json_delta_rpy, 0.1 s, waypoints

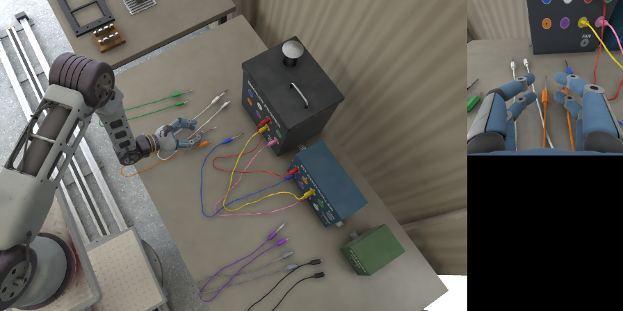R 643 264 50, 94 -2 -35, -2 -100 1, 31, tips 18 -23 147, 18 23 146, -18 23 147, -18 -23 146. Base. Camera 538 -224 1175, 15 29 -95, 88 -47 0

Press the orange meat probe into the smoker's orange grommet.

{"arm": {"position": {"x": -8.0, "y": 0.7, "z": -3.5}, "grip": 0.21, "thumb": {"thumb_x": 0.0, "thumb_y": 3.5, "thumb_z": -0.5}, "index": {"index_x": 0.0, "index_y": -3.0, "index_z": 0.0}, "middle": {"middle_x": 0.0, "middle_y": -4.0, "middle_z": -0.5}, "ring": {"ring_x": 0.0, "ring_y": 3.5, "ring_z": -0.5}}, "base": {"forward": -0.1, "left": 0.2, "turn_left": 0.0}}
